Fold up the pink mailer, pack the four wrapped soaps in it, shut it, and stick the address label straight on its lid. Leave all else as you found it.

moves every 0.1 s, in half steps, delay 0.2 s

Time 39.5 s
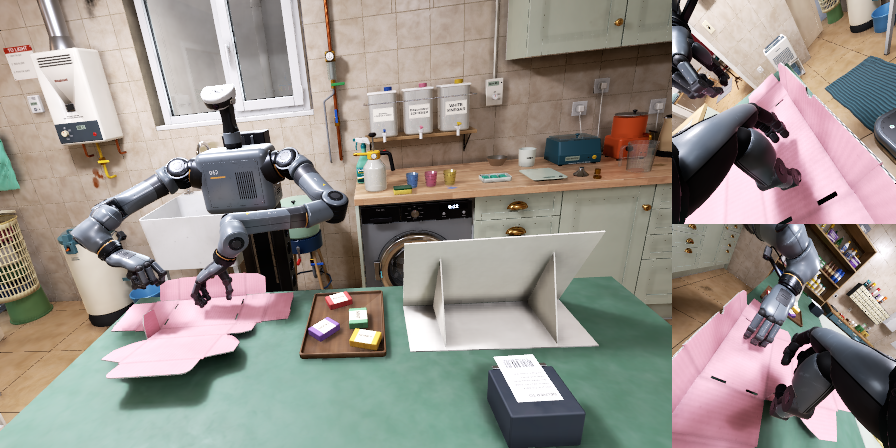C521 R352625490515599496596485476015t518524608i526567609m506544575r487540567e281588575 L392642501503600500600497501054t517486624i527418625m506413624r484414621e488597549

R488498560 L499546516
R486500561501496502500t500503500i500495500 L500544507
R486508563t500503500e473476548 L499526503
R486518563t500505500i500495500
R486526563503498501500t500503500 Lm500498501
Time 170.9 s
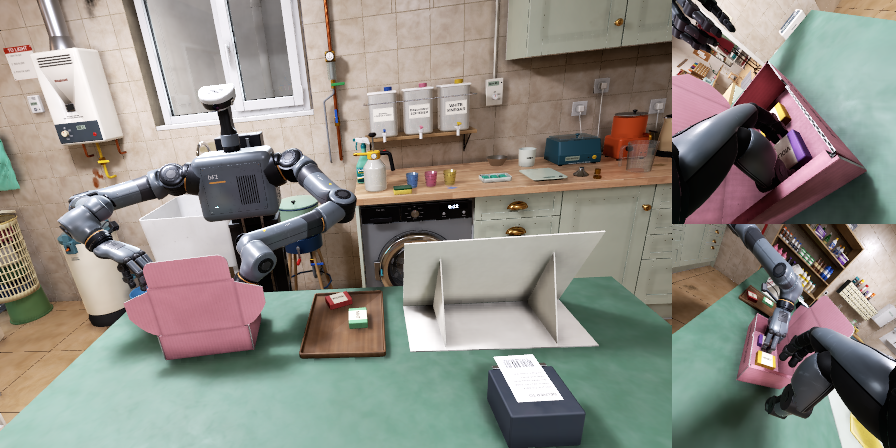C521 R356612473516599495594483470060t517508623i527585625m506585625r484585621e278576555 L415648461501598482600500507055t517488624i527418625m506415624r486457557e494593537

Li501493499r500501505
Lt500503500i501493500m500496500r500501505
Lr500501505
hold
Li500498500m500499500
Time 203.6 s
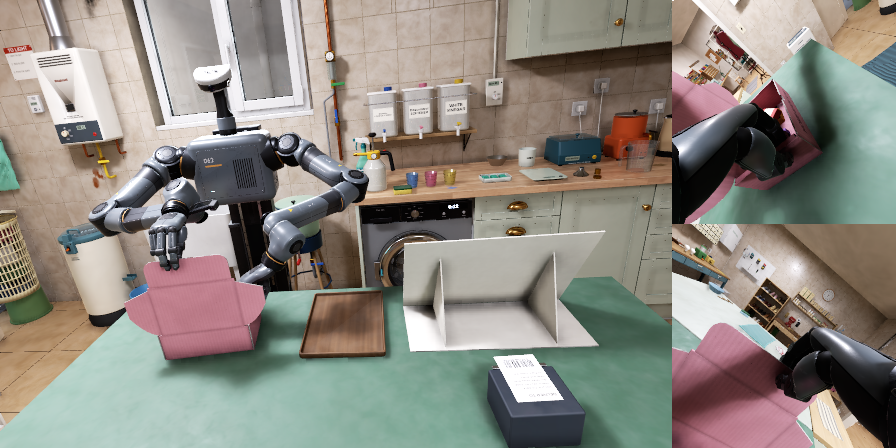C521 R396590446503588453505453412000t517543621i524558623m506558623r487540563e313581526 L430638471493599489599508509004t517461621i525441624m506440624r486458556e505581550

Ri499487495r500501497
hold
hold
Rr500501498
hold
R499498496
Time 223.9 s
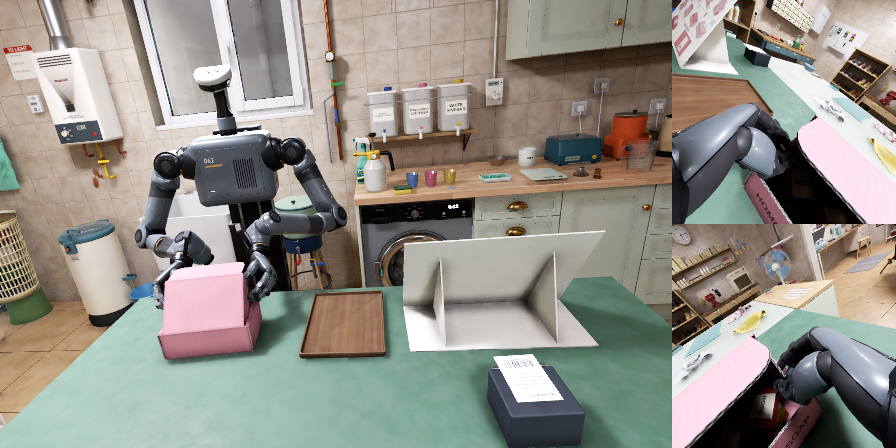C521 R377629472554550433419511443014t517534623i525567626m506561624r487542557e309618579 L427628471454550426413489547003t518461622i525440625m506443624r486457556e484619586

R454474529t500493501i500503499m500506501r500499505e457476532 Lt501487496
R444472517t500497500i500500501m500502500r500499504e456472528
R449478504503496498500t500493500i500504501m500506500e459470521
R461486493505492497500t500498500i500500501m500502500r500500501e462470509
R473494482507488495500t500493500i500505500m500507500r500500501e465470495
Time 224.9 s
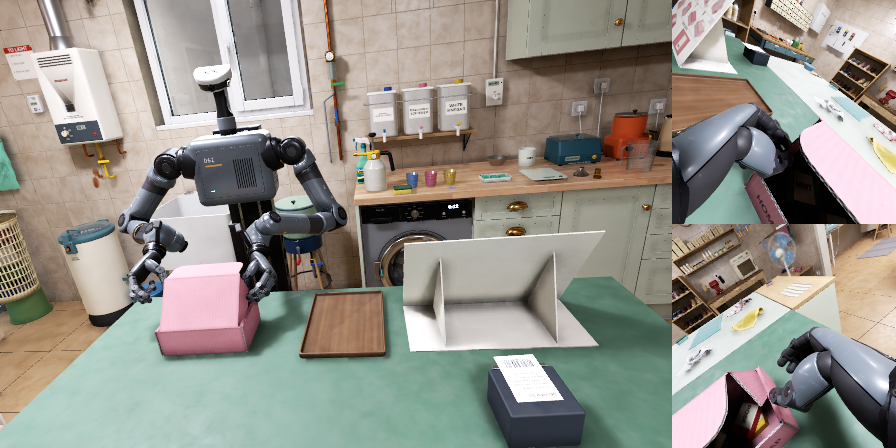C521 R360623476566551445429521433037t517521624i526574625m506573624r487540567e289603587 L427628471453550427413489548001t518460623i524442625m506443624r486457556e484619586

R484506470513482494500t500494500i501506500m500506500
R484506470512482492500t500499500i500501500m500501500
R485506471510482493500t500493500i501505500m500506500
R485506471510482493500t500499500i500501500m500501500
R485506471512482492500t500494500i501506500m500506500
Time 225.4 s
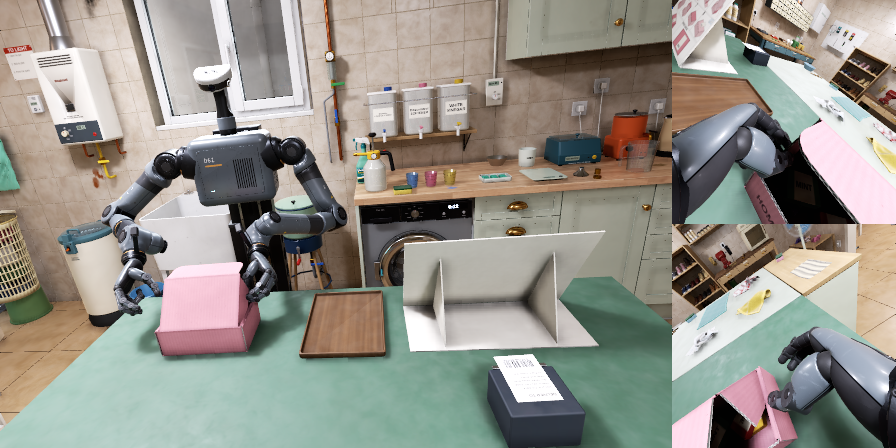C521 R357625469578551463442533425046t517516624i526579625m506578625r487540567e282593578 L427628471453550427413489548001t518460623i524442625m506443624r486457556e484619586

R485506471513482494500t500499500i500501500m500501500
R492508467514484493500t500494500i501506500m500506500
R500508461519484489500t500499500i500501500m500501500e497446436
R510508454524484486500t500493500i501506500m500506500 Lt500488495m500506498
R518508449526486485500t500498500i500501500m500501500
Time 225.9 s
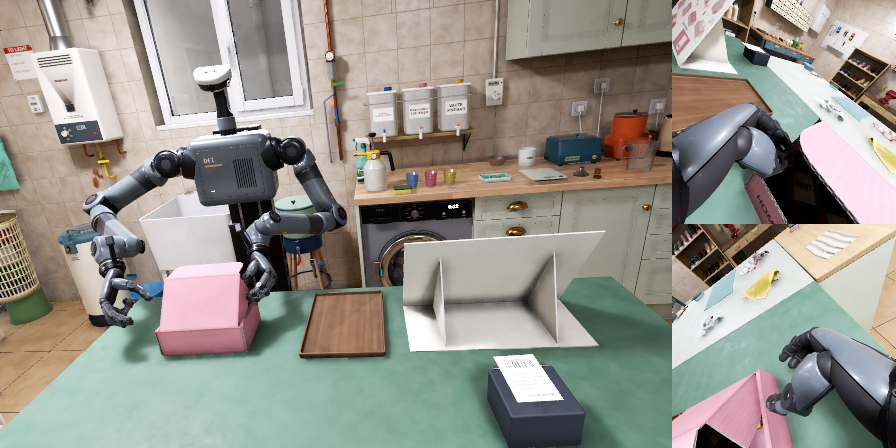C521 R354626462585548480457544421055t516511624i527583625m506583625r487540567e278582569 L427628471453550427413489548001t518460623i524442625m506443624r486457556e484619586

R526510446530486484500t500495500i500504500m500505500
R529510446530484484500t500498500m500502500
R530508448529484482500t500497500i500503500m500503500
R530510448529484482500
R521508466519490489500
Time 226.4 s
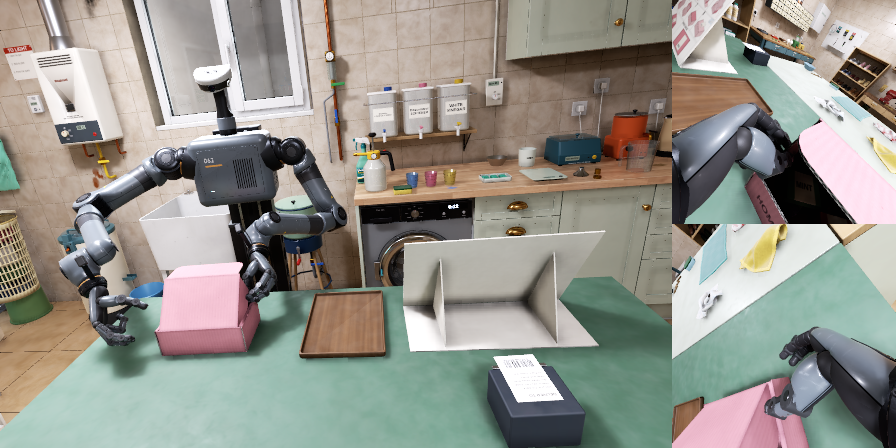C521 R360628448594534506479570432067t516505624i527589625m506589625r487540567e290580544 L427629471453550427413489548001t517460622i524442625m506443624r486457556e484619586

R508504487508496497500
hold
hold
hold
hold
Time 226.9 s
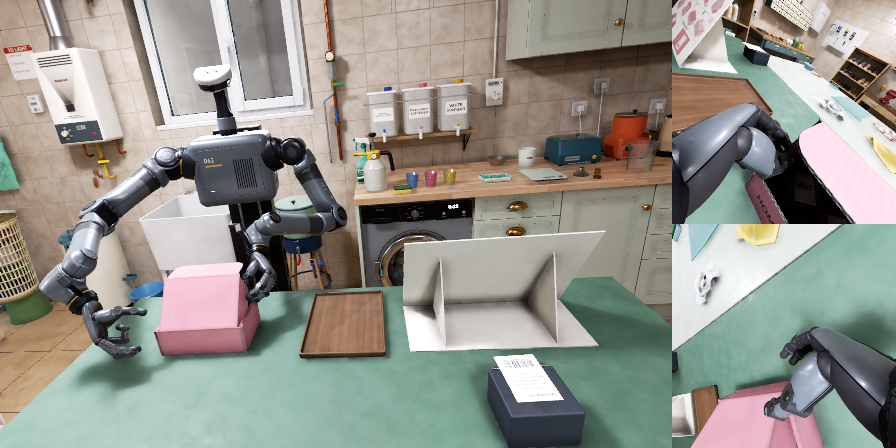C521 R364629442595526516489579439069t516504624i527590625m506590625r487540567e298581537 L427629471453550427413489548001t517461622i524443625m506443624r486457556e483619586

hold
hold
R499502498
hold
R500500500
hold
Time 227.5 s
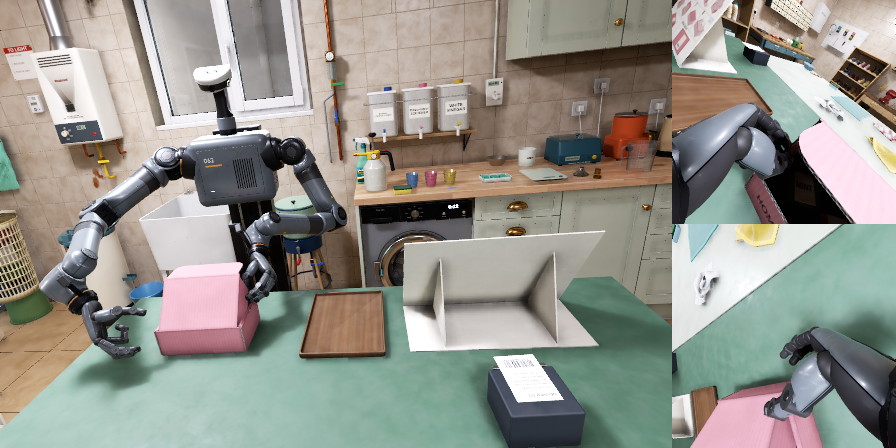C521 R363630442595527515488578439069t516504624i527590625m506590625r487540567e298581537 L427629471453550427413489548001t517461622i524443625m506443624r486457556e484619586

R491500508500504500500
R473498528500514500500
R465498537500520500500
R477498526 L498500501
hold
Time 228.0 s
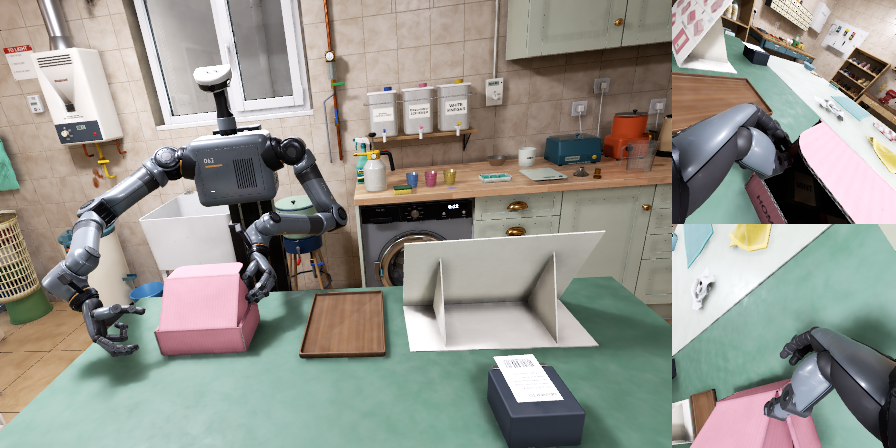C521 R360630445596527509484578440069t516504624i527590625m506590625r487540567e294581541 L427629470453550427413489548001t517461622i524443624m506444624r486457556e484619586

hold
hold
hold
hold
R500498500
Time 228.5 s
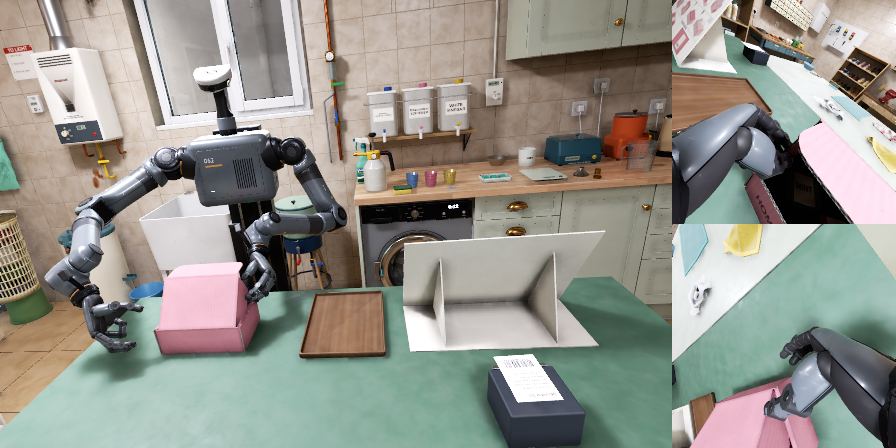C521 R358629447596527506482579441069t516504624i527590625m506590625r487540567e289580545 L426628471453550427413489548001t517461622i524443624m506444624r486457556e483619586

hold
hold
hold
R537502501504502499500t500498500i500501500m500501500
R573506503506502498500
R584508505504502499500i500501500m500501500
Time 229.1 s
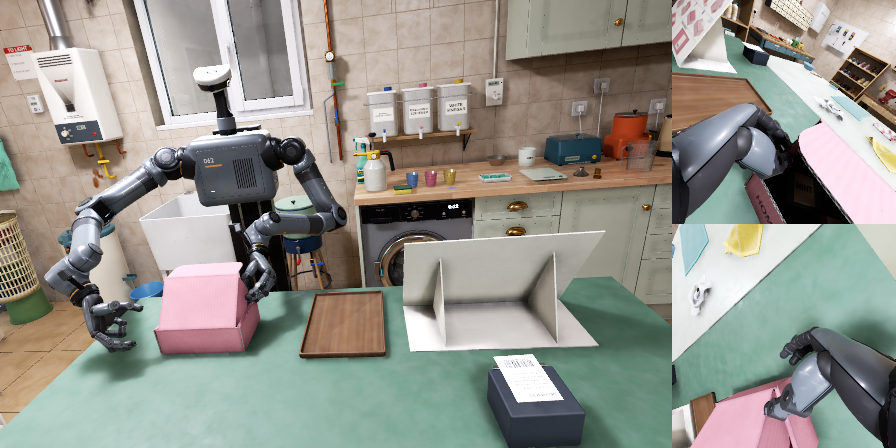C521 R359629447596527506482579441069t516504624i527590625m506590625r487540567e290580544 L426628471453550427413489548001t517461622i524443624m506444624r486457556e483619586

R573510508t501502500i500498500m500499500
R549510515494502502500t501507500i500497500m500496500r500500499
R526512523488502501500t500501500i500499500m500498500r500501500
R510508518490500500500t500506500i500497500m500496500r500500499
Rt500498500i500501500m500501500r500500501e497496502
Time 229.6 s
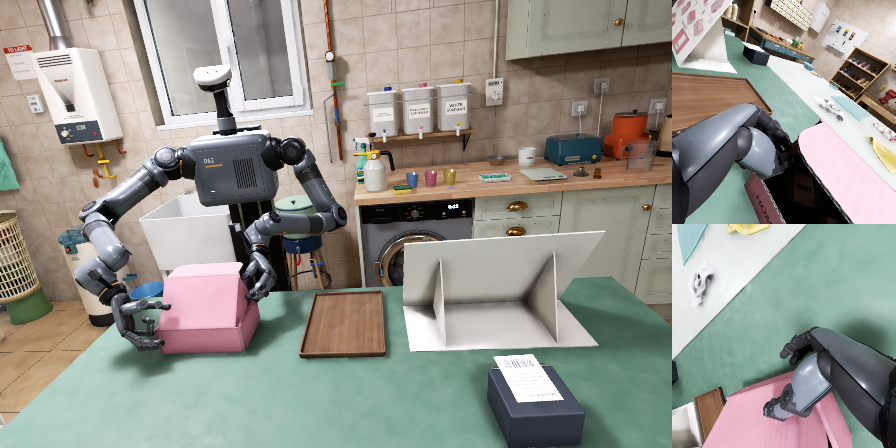C521 R376631449596526505481579442068t517505624i527589625m506589625r487540567e294583542 L427629471453550427413489548001t517461622i524443624m506444624r486457556e483619586

hold
Ri500501500
Rt498497499 Lt501489497i499510496m500503499
Lt500492498i499508497m500502499
Rt498497499 L499498498t500495499i500506498m500501500
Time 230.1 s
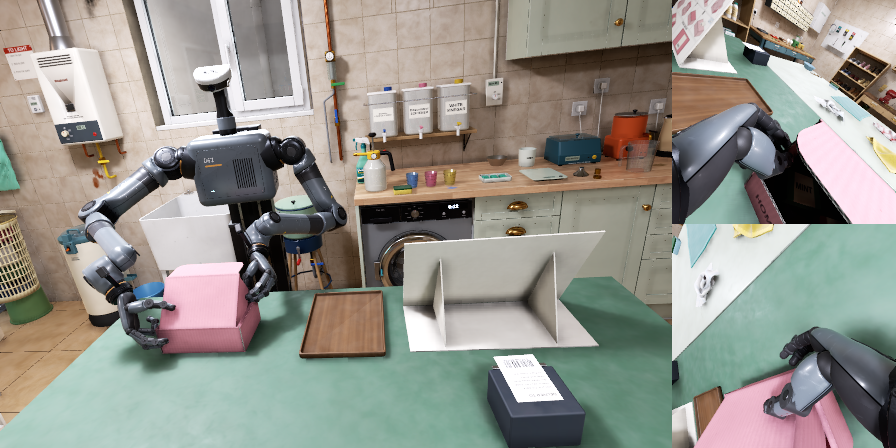C521 R377632451596527504481577439067t518505624i527589625m506589625r487540566e293583543 L427629471453550427413489548001t517461623i524443624m506444624r486457556e484619586

Rr500500501 L499498498t500498499i500502499
L499498498t500500499i500500499m500499500e494504502
R504502502t498498500 Lt500501500i500499500
Rr500500502 Lt500501500m500499500
Rt497498500 Lm500499500
R504502502500500500500 Lt500502500i500499500m500497500
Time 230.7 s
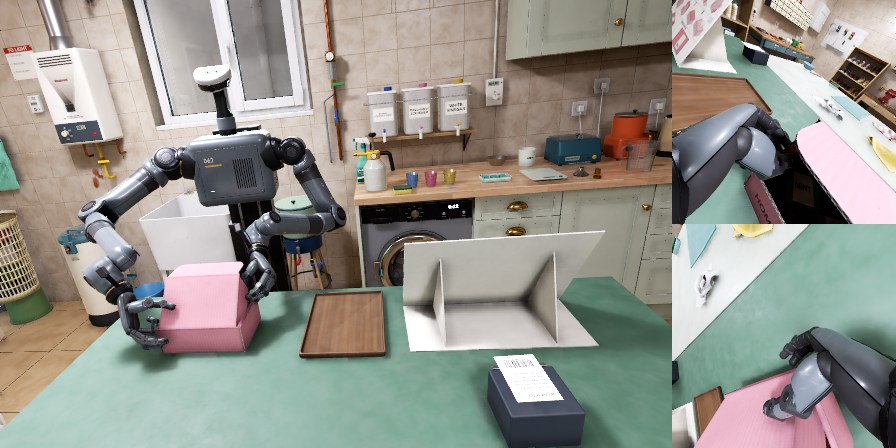C521 R377632451596527503481577439068t518505623i527589625m506589625r487540567e293583543 L426628471453550427413489548004t517462623i525441625m506443624r486457556e483620586

Rr500500501 L500498500t500502500i500498500m500496500
Li500497500m500497500
Lm500499500
L501498502t500501500i500498499m500499500
Rt496499500 L504496519t500504500i500497499m500497500r500502504
L511494536t500505501i500498500r500502506
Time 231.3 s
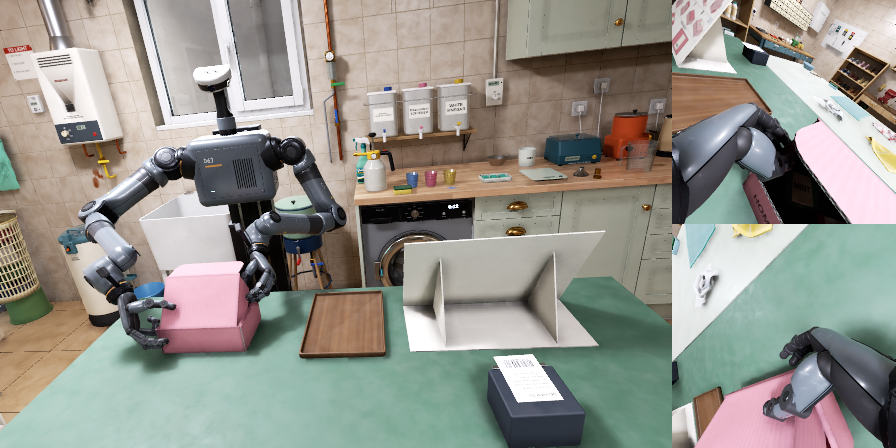C521 R377632451596527503480577439068t518504624i527589625m506589625r487540567e293583543 L426628471453550427413489549010t517464623i525438625m506439624r486457556e483619586

Rt496500500 L521486541494500502500t500506501i500497501m500496501r500503507
L532474536487500502500t500506501i500497501m500496501r500501506
Rt497501500r500501500 L543462524478500503500t500505500i500497500m500496500r500500504
L550452512471500503500t500501500i500500499m500499500r500500503
Rr500500499 L537448504472496505500i500501500m500501500
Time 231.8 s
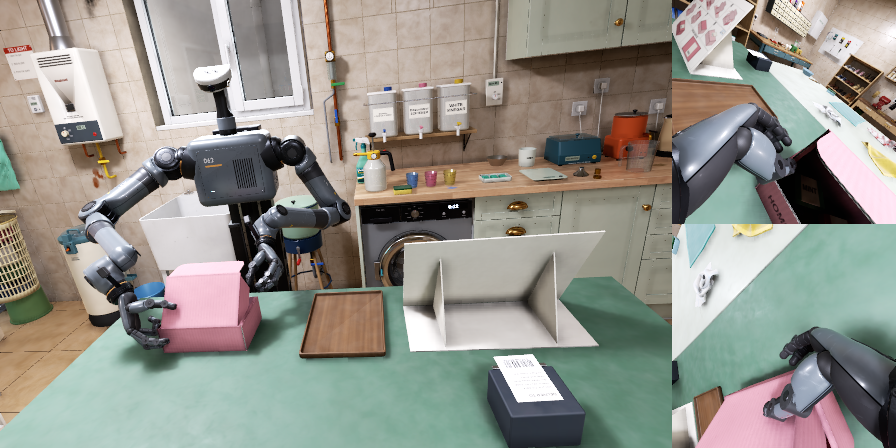C521 R378632451596527503481577439069t517503624i527589625m506589625r487540567e293583543 L433622479452542423413492549022t517472624i525433625m506434625r487460565e490617598

L519444499475492505500t500497500i500502500m500503500
Rt497502499 L508442497475488505500i500500501m500501499e469518514
L501442497477488506500t501492498i500503499m500503498r500500498e462520509
L480440502486492505500t500497500i500504500m500504500r500500501
Rt497502500 L454440507i500502499m500501500r500500501
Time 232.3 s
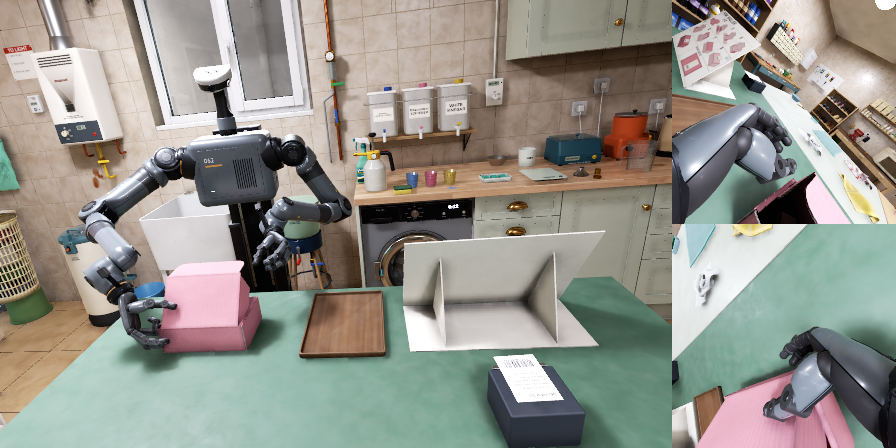C521 R378632451596527504481577439069t517503624i527589625m506589625r487540567e293583543 L439608479456522413411499545019t517470623i525434625m506435624r487460566e489617603

L433448512t500495499i500503500m500502500r500499499
Rt497502500 L418460515t500499500i500503500m500502500r500499500
L410478514504506499500t500497501m500503501
Rt498503500 L406492512509512496500t500499501i500504500m500503501r500500501
L404502508514516495500i500504500m500504500
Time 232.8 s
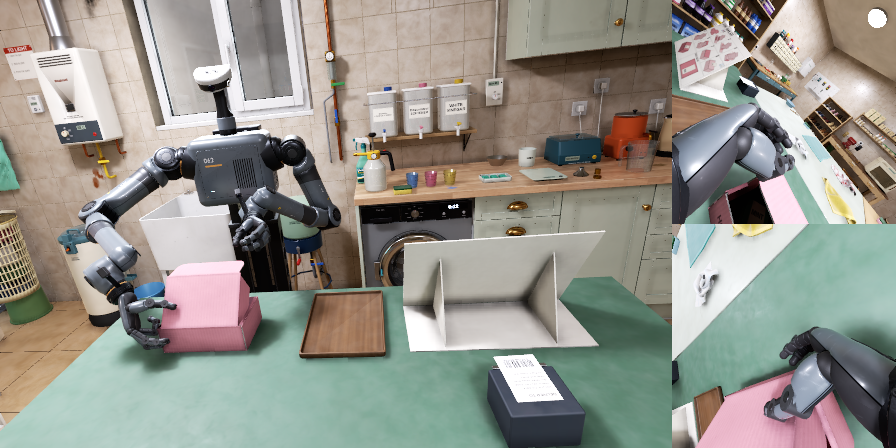C521 R378632451596527503481577439068t516504623i527589625m506589625r487540566e293583543 L423594482457518412410499544009t517465623i525439624m506439624r487459566e478622597

L404510505518520495500t500497499i500502500m500502499
L403514504521522495500t501491497i500504499m500504498r500500498
L410512504519522496500t500496500i500503500m500504500r500501500
L443506503511514498500i500504500m500503501
Lm500503502
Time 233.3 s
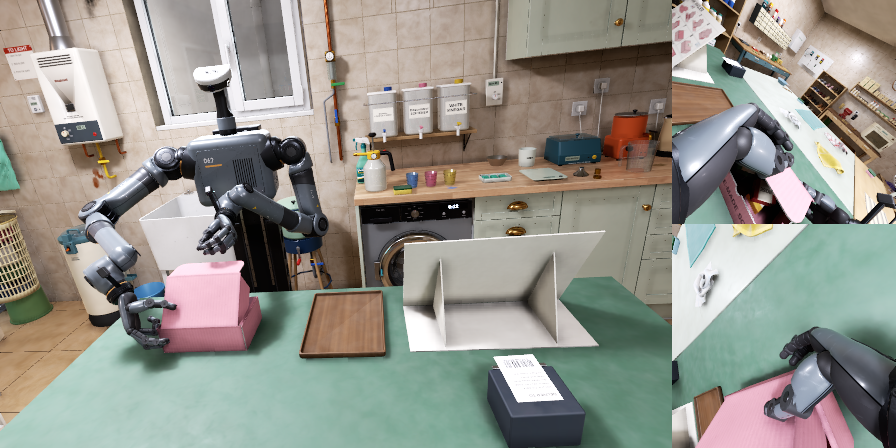C521 R377632451596527503481577439068t517505623i527589625m506589625r487540566e293583543 L394597485443534425419495559000t518458622i524445624m506444623r487459565e463625583

Lm500499500r500500501
Lt500493498i500504499m500503498r500499499
Lt501486494i499507497m500507496r500500497
Lt502482493i499509496m500509496
Rt498502501 Lt501491497i500505498m500503499r500500497
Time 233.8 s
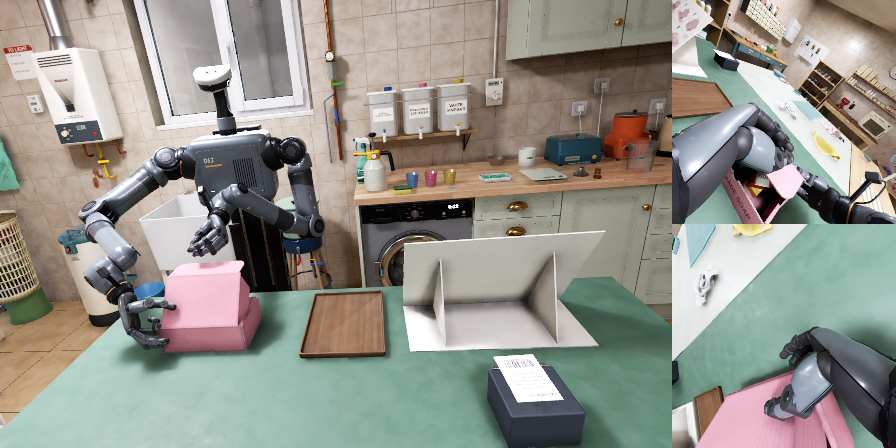C521 R377632451596527503481577439067t517505623i527589625m506589625r487540566e293583543 L392597485442536427421494560000t517457623i524447624m506448623r487460565e462625582

L502502499t501500500i500501500m500499501r500500497
Lt500501500m500498501r500500497
Rt498501500 Li500501500r500500497
Lr500499499
hold
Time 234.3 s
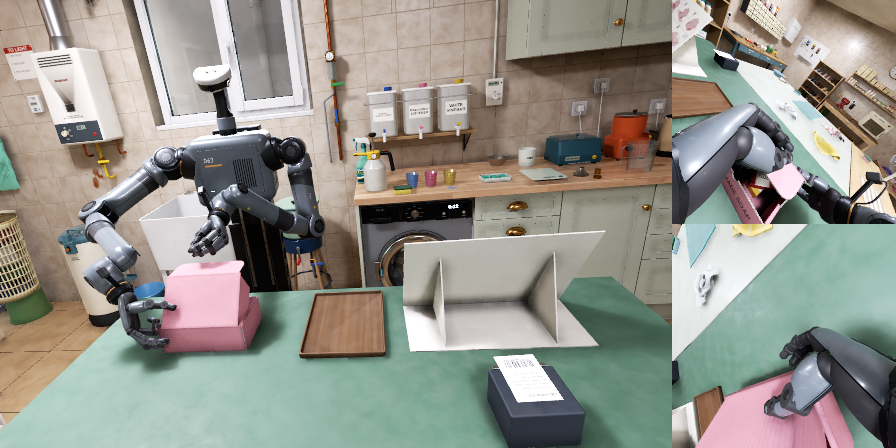C521 R377632451596527504481577439067t517506624i527589625m506589625r487540566e293583543 L392598485442536427421494560000t517458623i524446625m506448624r487460561e462625582

R503502505496500501500t500497499 L499512506502500499500t501498500i500502499
R506502513488500501500t500503500i500497500m500497500r500500499 L499532513505500497500
R506502515488500501500t500512500i499493500m500493499r500500497 L500550514r500500501
R504500509t498501500i500501500m500501500r500500501 L500556510496500498500
Ri500503500m500503500 L498558501490500500500m500501500
Rt496494499 L499560488487500502500
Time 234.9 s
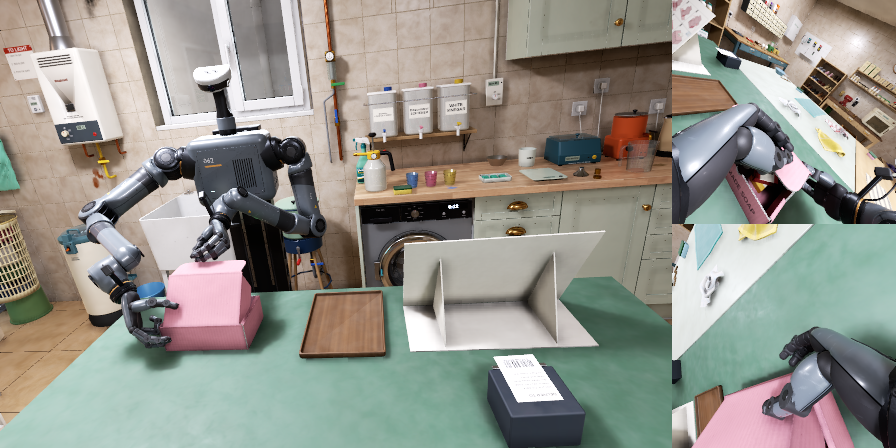C521 R378632453596527502481574435063t519506624i527586625m506586624r487540565e291583545 L392604487442538428420494560000t517458623i524446624m506447624r487459561e464625585

Rt496494499i500501500m500501500 L498554480488500501500
Rt496495499 L497542471
Rt497496499 L496528473
Rt497497499
L499504496
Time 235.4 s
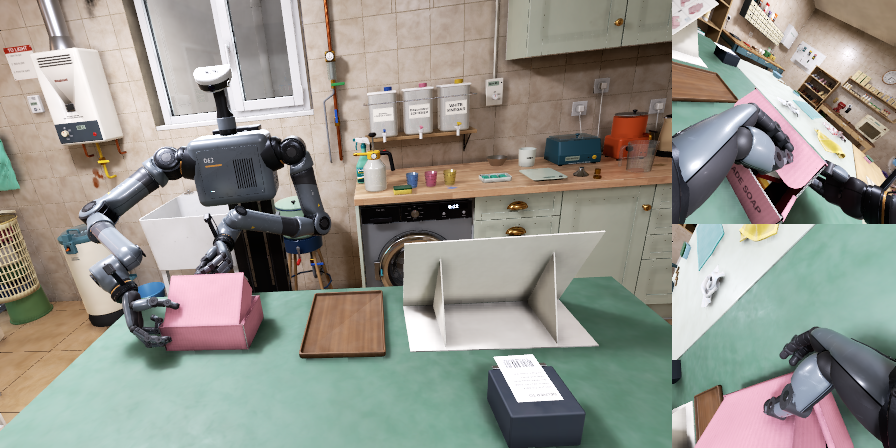C521 R378633453596527502480573435067t517505624i527588625m506589624r487540567e291583545 L391618483443531424420500560000t517458623i524446624m506449623r487459561e467625589

Lt500497499
hold
R502502503497500499500t498499500 L501506502
R505502507494500502500 L503514508
R505502511493502500500 L506518513
R506502515493502500500 L507520514500498500500
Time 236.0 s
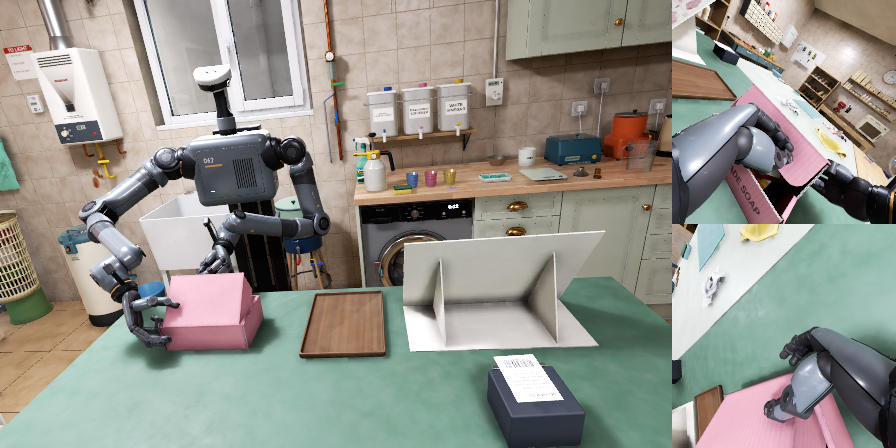C521 R378633453596527501480573434068t517504623i527588625m506589624r487540567e291584546 L391620482443531424420500560000t517458623i524447624m506449624r487459561e467625589

R506502513491502501500t497499500 L506518513
R504504509491500501500 L504512509
R503504505490500500500t497499501 L502506506
R503506505490500500500t497499500 L502506506
R502506506488500501500t499503500m500499500 L502506506
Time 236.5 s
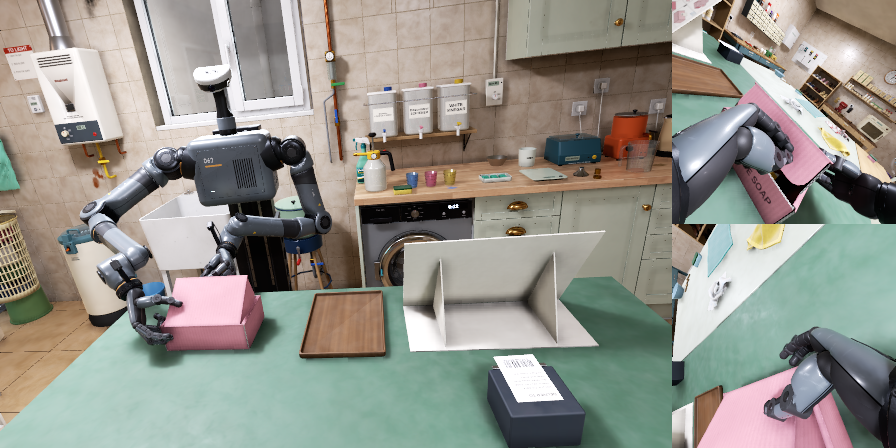C521 R379633455596528498479567429067t517505623i527588625m506588624r487540567e289585549 L392624486443531424420500560000t517458623i524447624m506449624r487459561e468625593

R502506506487500502500t499510500i500496500m500496500r500500498 L502504503
R502508506487500502500t500520499i499491500m500491499r500500497 L501502502
R503510505487500502500t499527497i499488500m500488499 L501504502
R502512506485500503500t498521498i500492500m500492499 L501504502
R501512509482500503500t496503499i500502500m500501500r500500501 L500504500
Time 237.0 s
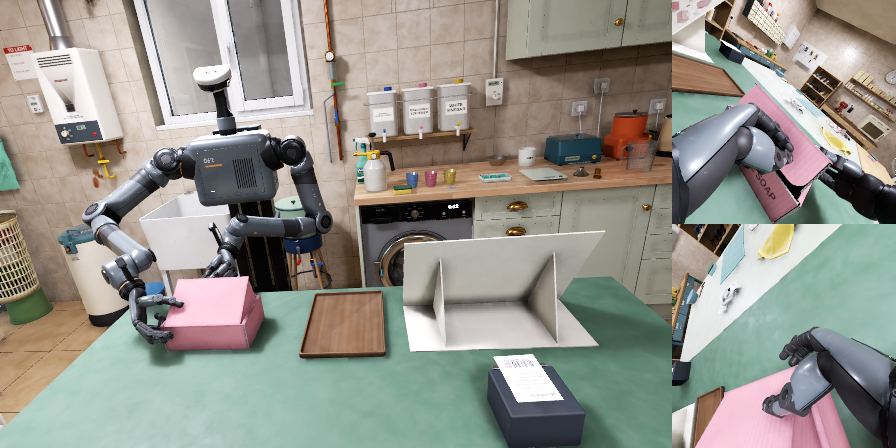C521 R379633456596528495478559422053t521513624i527583625m506583624r487540565e289588552 L393626487443531424420500560000t517458623i524447624m506449624r487459561e469625594

R504514512481500504500t494484501i501511500m500508501r500500502 L499504498
R505514514481500504500t493479501i501512500m500510501 L500504500
R504512512484498501500t491475500r500500502 L502504499
R501512509491498501500t490477499 L501502497
Rt488479498r500500502
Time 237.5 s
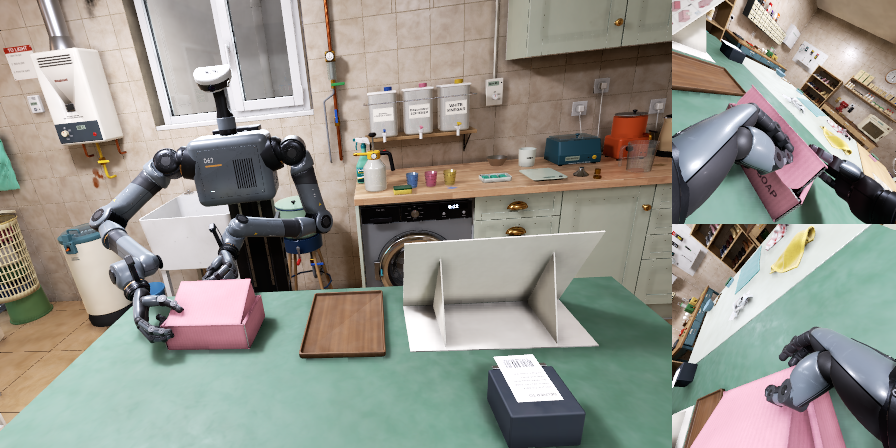C521 R379633457595529490477546414051t524519624i527587625m506587625r487540566e290594557 L393627488443531424420500560000t516458623i524447624m506449624r487459561e469625595

Rt487481497 Lt501497499
Rt486483497
R505510511497500502500t485487496r500501501
R510512518494502502500t484491497
R510512518494502502500t485494497 L505496507t500497499
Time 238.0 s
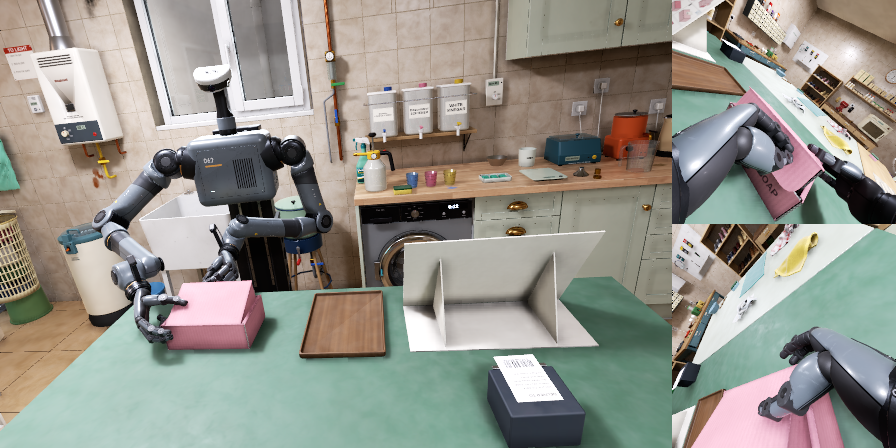C521 R379634458595528489477544413074t522500624i527590625m506590625r487540567e290595559 L393627488443531424420500560000t516459623i524448624m506449624r487459561e469625595

R508510512t486497498 L511492526498502501500
Rt492501498 L518474529507500500500i500501500
Rt496503499 L524444513520496498500t501497499
Rt498505500r500499501 L524434489531494496500
R500504500498500501500t500507501r500499500 L516448467537496494500
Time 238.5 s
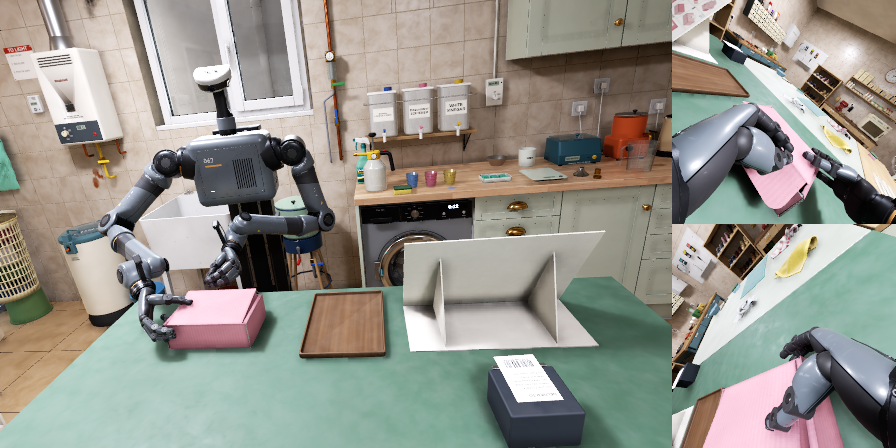C521 R380635460595529487476541412080t509493621i527590625m506590625r487541567e292599563 L395623493444535425419498559000t516458623i524447624m506448624r487459561e471624597

Rt501508501 L511466453539496493500
Rt502508501 L510480444538496491500
Rt502507501 L507490454529498492500
Rt502505500 L501496477
Rt502504500
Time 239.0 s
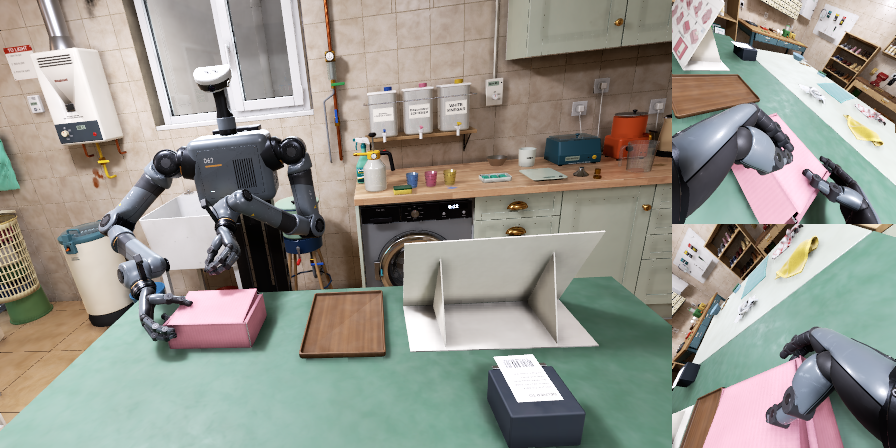C521 R381635460595529487476541412073t512501622i527590625m506590625r487540567e292599563 L399613483450561439417484553000t517458623i524446625m506448624r487459561e458625580

Rt502504500
hold
Rt502502501
hold
R501502497
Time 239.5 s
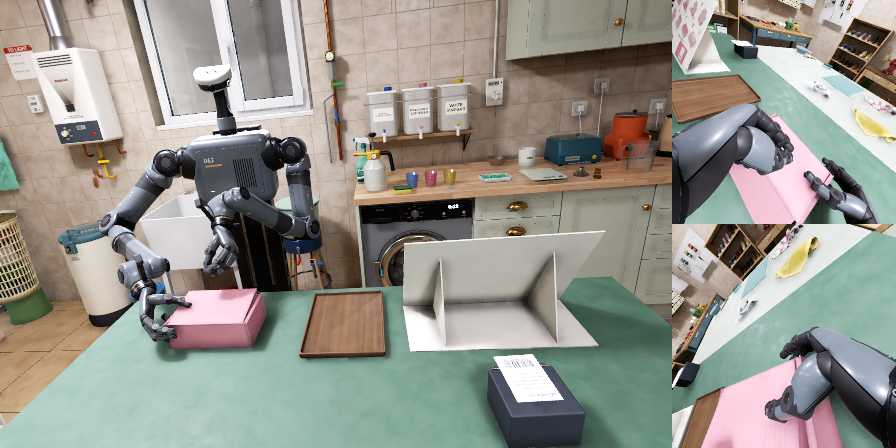C521 R380635460595529487476540412069t516505623i527590625m506590625r487540567e292599563 L399613482450563440416484552000t517458623i524446625m506448624r487459561e457624579

hold
hold
hold
R504498495513500498500 L498480511488500504500
R503494491525498497500t499501500e484452455 L494462523476500507500
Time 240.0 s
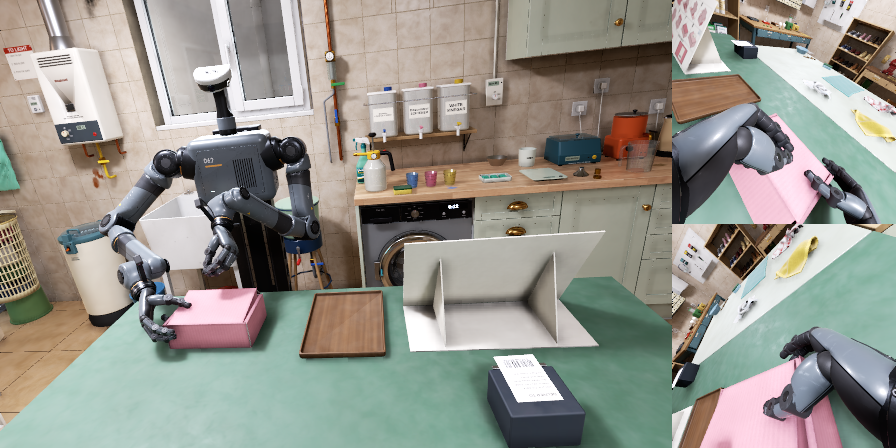C521 R380635460595529487476540412069t518505623i527590625m506590625r487540567e292599563 L399613482450563440416484552000t517458623i524446625m506448624r487459561e457624579

R504490488529498497500e484440448 L494456531470500506500
R501490487532498497500m500499500e491448452 L492456530470502506500
R501492487530498498500e498456458 L488464532471504508500
R501494487530500498500i500499500 L486474532474506508500
R499494488530500498500t500499500 L490486521483506507500
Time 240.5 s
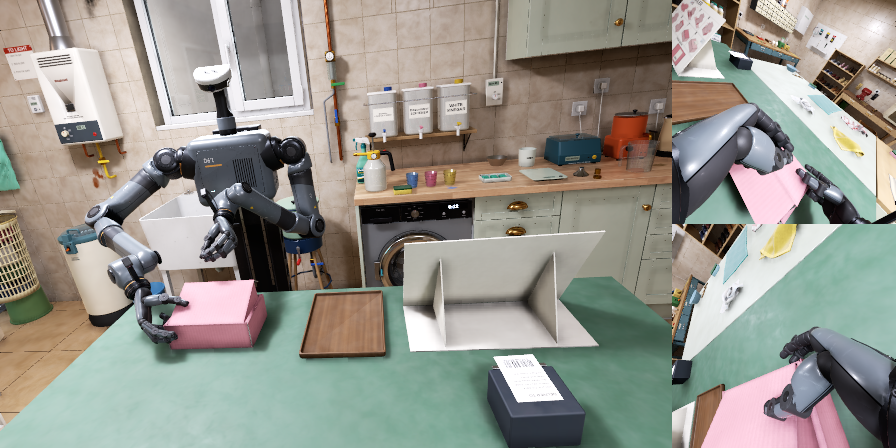C521 R381633458596528497479563425068t517505623i527590625m506590625r487540567e289587551 L397602489446543428418492557000t517458623i524446625m506448624r487459561e463625586

R500494490529500500500t500499500 L497496507
R500496493519500499500
hold
hold
hold
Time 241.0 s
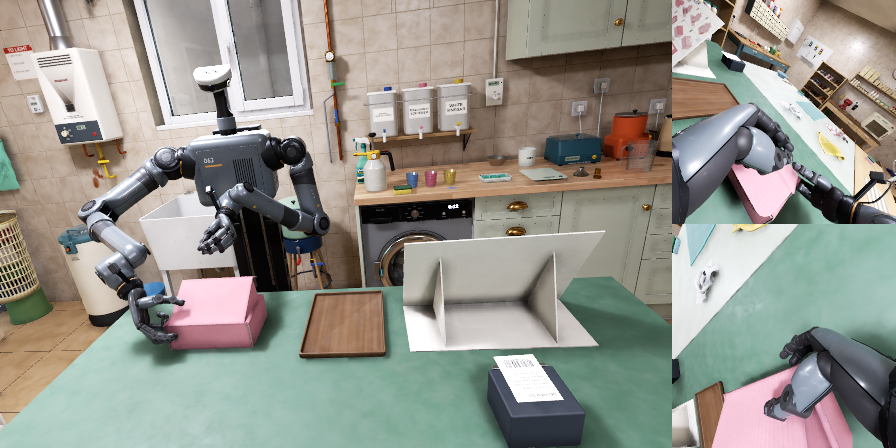C521 R381632456596526502480577440068t517505624i527589625m506589625r487540567e291583545 L395600491443536426420494559000t517458623i524446625m506448624r487459561e466625589

hold
L500500500
hold
R501500502
hold
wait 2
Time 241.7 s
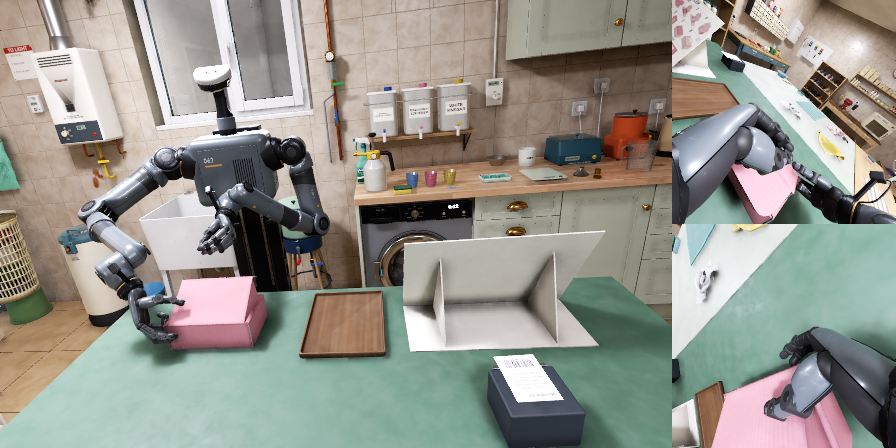C521 R381632456596526502480577440068t517505624i527589625m506589625r487540567e291583545 L395600491443536426420494559000t517458623i524446625m506448624r487459561e466625589

R502502503487498502500t500502500m500499500 L506536513497500499500
R507504507475498503500t500507500i500498500m500497499r500500498 L512570521494500499500
R507504507481498501500t501512500i500495500m500494499r500500497 L513574518493500500500
R506500505493500500500t500499500i500499500m500499500r500500501 L508564509488500501500
Ri500501500m500502500 L504552492484500501500
L500540478481500501500
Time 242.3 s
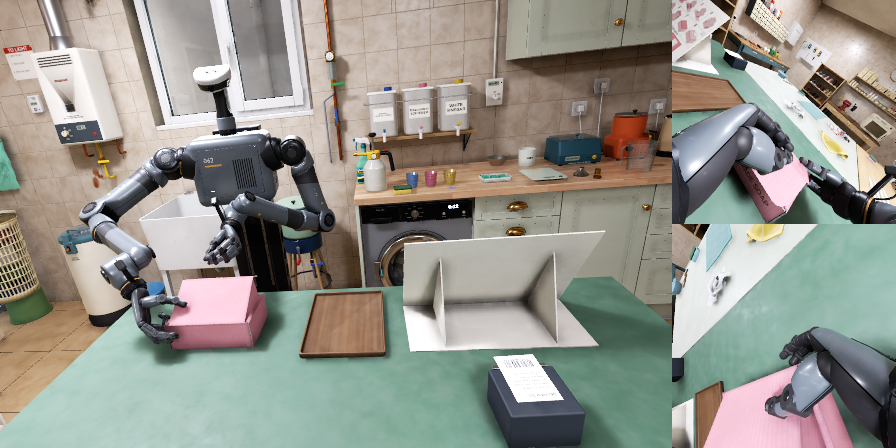C521 R382633457596528500480569431060t517510624i527587625m506587624r487540565e290584548 L397611494443533425420496559000t517458623i524446625m506448624r487459561e472624596

L498528472477500501500
L497520471475500503500
L497518471477500501500
L497518471480500502500
Rm500498501 L498512480487500502500
